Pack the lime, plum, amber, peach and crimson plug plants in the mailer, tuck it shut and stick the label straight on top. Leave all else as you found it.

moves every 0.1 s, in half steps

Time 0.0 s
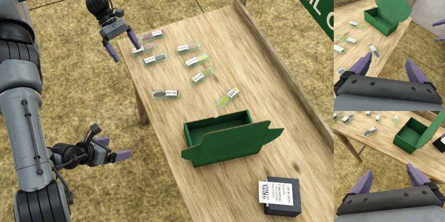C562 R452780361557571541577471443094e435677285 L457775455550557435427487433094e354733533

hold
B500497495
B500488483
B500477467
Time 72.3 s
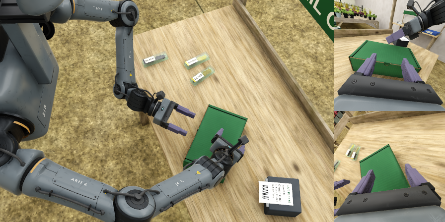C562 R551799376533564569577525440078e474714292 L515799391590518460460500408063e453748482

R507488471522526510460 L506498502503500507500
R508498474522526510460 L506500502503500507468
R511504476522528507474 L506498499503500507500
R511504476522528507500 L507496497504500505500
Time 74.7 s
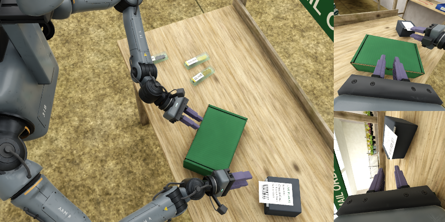C562 R564804341592532524475592471030e450747278 L523796391580549465459500409024e457734490

R506504477516532506500 L506498499503500507500
R504506476516532506500 L506498499503502507500
R506504477516532506500 L506498499503502507500
R506506477514532507500 L506496499503500507500
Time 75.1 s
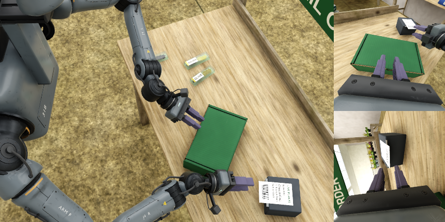C562 R565805336594535505466594490030e449751281 L524796390577554465458500409024e458733490

R504506476516532506500 L507498500503500507500
R502506479514530504500 L506498499503500507500
R501504488508518503500 L503498499
hold
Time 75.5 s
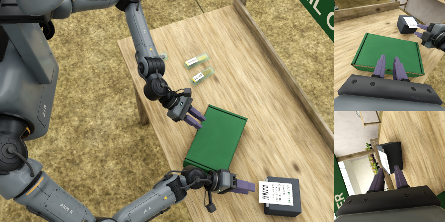C562 R565806332592537492463593504030e448754285 L525795391575557466459500409024e458732490

hold
L500500500
hold
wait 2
R502500501 L502498501
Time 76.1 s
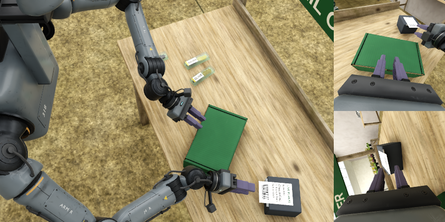C562 R565806332592537492463593503030e448754285 L525795390575557466459500409024e458732490

hold
hold
hold
hold
R521500497
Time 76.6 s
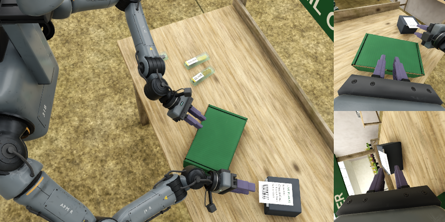C562 R566806332592537492463593503030e449754286 L525795391575557466459500409024e458732490

R539502495
R541500496
R531500497
R524500497
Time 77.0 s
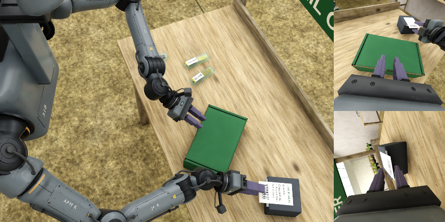C562 R574806331592537492463593503030e452753291 L525795391575557466459500409024e458732490

R521500497
R513500499
hold
hold
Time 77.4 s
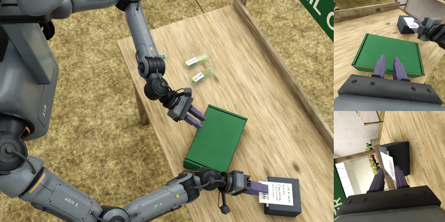C562 R576806331592537492463593503030e454753293 L525795391575557466459500409024e458732490

R500500500500502500470
hold
hold
hold
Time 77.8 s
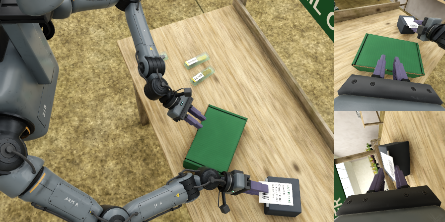C562 R577806331592537491463593504028e454753293 L525795391575557466459500409024e458732490

hold
hold
hold
hold
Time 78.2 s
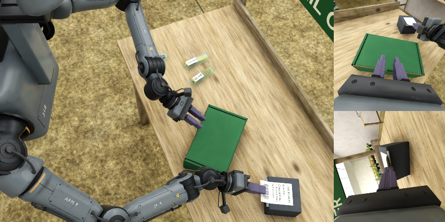C562 R577806331592537491463593504000e454753293 L525795391575557466459500409024e458732490

hold
hold
hold
hold
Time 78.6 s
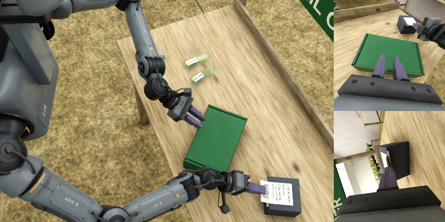C562 R577806331592537491463593504000e454753293 L525795391575557466459500409024e458732490

R500484500
R500468500
R497454501e503480471
R493446503500498500500e500478464
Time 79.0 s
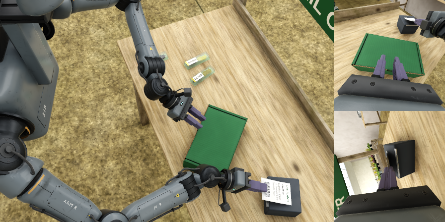C562 R576800331592537491463593504000e454751290 L525795391575557466459500409024e458732490

R487444513500488500500
R475452527500478500500 L500500500
R466472537500470500500
R463492545501464498500
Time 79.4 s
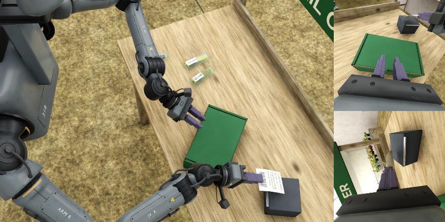C562 R571790336593537505463593498000e451747280 L525795391575557466459500409024e458732490

R462500549501462498500
R462500549501462498500
R461500548500462500500
R460502546500462500500
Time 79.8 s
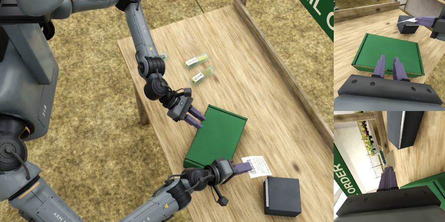C562 R561790348587536534466593487000e448745273 L525795391575557466459500409024e458732490

R462500547501462498500
R459502547503462499500
R459502547503462499500
R457502546500462500500
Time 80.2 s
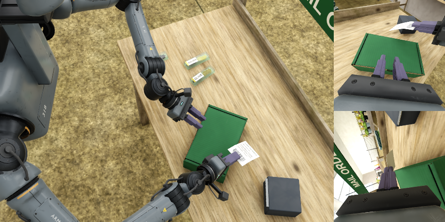C562 R552791359573535558472594479000e447743270 L525795391575557466459500409024e458732490

R457500546500462500500
R458500544501462498500
R458502544501462498500
R456500545501462498500
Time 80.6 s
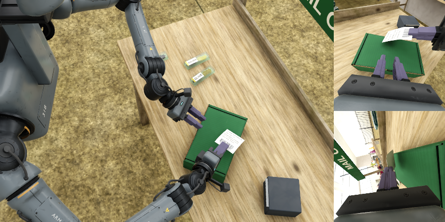C562 R543791369554534577480594472000e449741270 L525795391575557466459500409024e458732490

R456500545500462500500e522482510
R459502540500464500500e523482513
R476498525500478500500
hold
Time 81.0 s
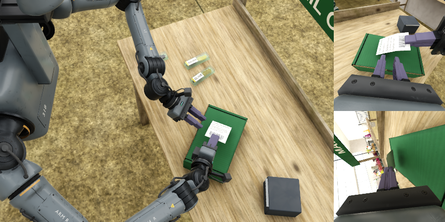C562 R536790375538534586486594469000e453738272 L525795391575557466459500409024e458732490

hold
hold
R501510498500502500500
R503520499
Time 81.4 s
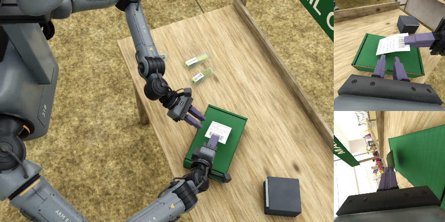C562 R536792375538534586486594469000e452738273 L525795391575557466459500409024e458732490

R500522500500502500500
R500518500 L503500499
R499518494494502501500 L518504491
R497520491488500504500 L535506483
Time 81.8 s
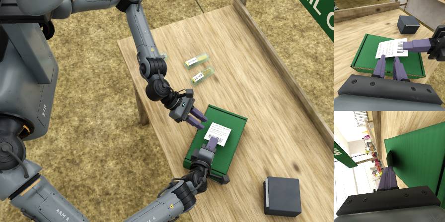C562 R535797375538537584485593466000e452740274 L528796389575557466459500409024e459732489

R496520488483500508500 L542506480
R498522489482500509500 L543508483
R496526495483500508500 L543508483e520498470
R498524499483500508500 L540510483
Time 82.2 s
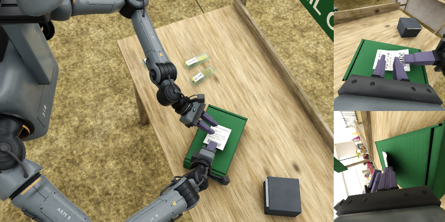C562 R535802373536550579479586454000e455737274 L538797385575557466459500409024e463733483

R499522497486500507500 L534520484500502500500
R501516498487500506500 L525530488
L512530493
R499502502497500501513 L501526498
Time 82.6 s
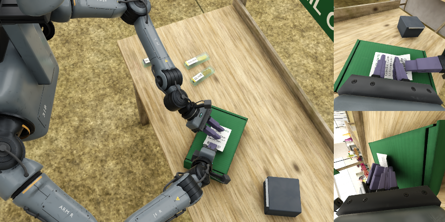C562 R535804373534557575476582448000e457735276 L542803383574557465458500409024e465735477

R498502499 L499520502
L500514500
L500508500
hold
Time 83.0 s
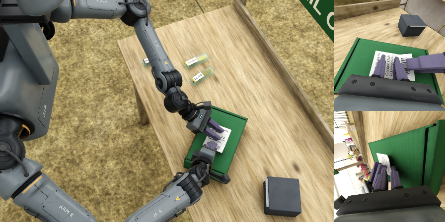C562 R535805373534557574477582448013e457735276 L542805383575557465458500409024e464736476

hold
hold
hold
hold
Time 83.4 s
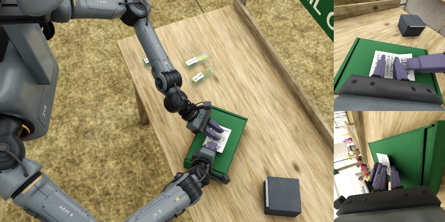C562 R535805372534557574477582448013e457735276 L542805383575557465458500409024e464736476

hold
R499502502
hold
hold
hold
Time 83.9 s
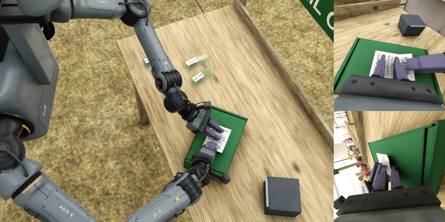C562 R535805373534557574477582448013e457735276 L542805383575557465458500409024e464736476

R493490488
R486478474502500501537 L497504501501500503540
R481472461 L498502499501500503540
R477472451500500500540 L498502499500500500540
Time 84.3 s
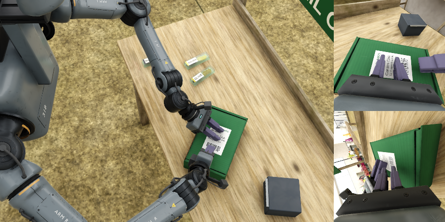C562 R531800366534557575476582448013e454733270 L542805383574557465458500409034e464736476

R474466445500500500540 L498502499500500500540
R472460438500500500540 L498502499502500501540
R474446445500498500540 L498502499500500500537
R482436459500498500540e474454459
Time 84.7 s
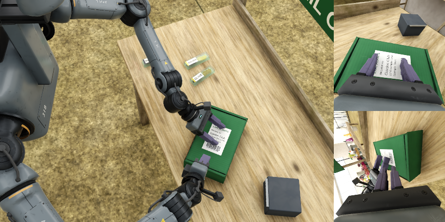C562 R526792355534557575476582448013e446727259 L542806383575557465458500409064e464736476

R490456479500500500540e487468477
R496488495500500500540
R499502502502500501528
hold
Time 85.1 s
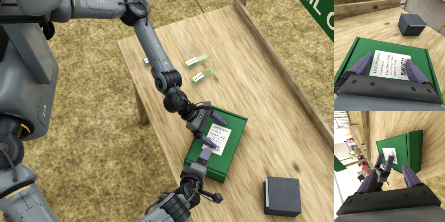C562 R525786352534557575476582448070e444723256 L542806383575557465458500409092e464736476

hold
hold
hold
L499478502
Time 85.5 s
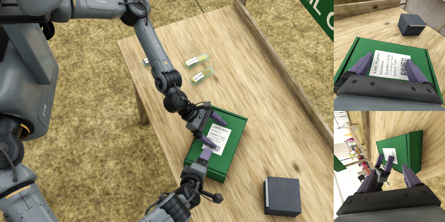C562 R525786352534557575476582448070e444723256 L542805383574557465458500409092e464736476

L495454504
L478442512
L457446522
L443450527
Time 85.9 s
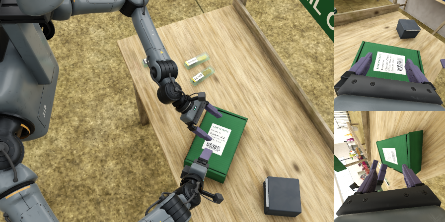C562 R525786352534557575476582448070e444723256 L535793387575557465458500409092e463732483

L438452528
L438452528
L442456526
L465474517
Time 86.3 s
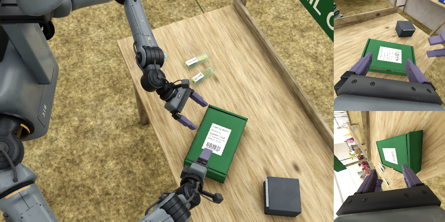C562 R525786352534557575476582448070e444723256 L523784392575557465458500409092e457728494

L489492505
hold
hold
hold
